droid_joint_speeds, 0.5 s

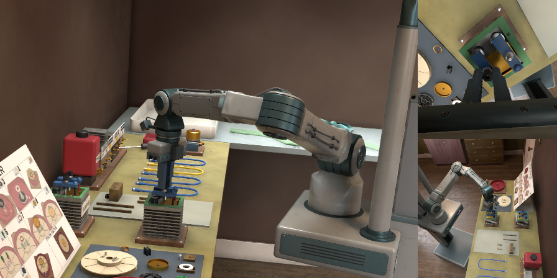R joints -79 67 -89 109 69 82 168, 488 207 982, 0 0 -100, -28 -96 0, 15. Torso joints 542. Base. Camera -164 1778 1533, 31 -92 -24, -94 -34 8

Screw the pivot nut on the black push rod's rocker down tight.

[0.00, -0.01, 0.01, 0.00, 0.00, -0.01, -0.04, 0.76, 0.000, 0.000, 0.000, 0.000]
